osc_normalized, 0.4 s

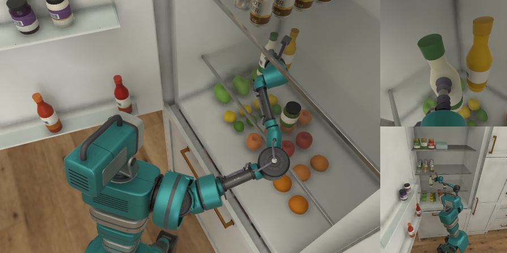R 653 -349 148, 93 19 -33, 20 -98 0, 0. Camera -289 -322 971, 54 16 -83, 30 -95 1

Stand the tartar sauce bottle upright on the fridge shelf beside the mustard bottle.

[-0.003, -0.004, -0.018, 0.000, 0.000, 0.000, 1.00]
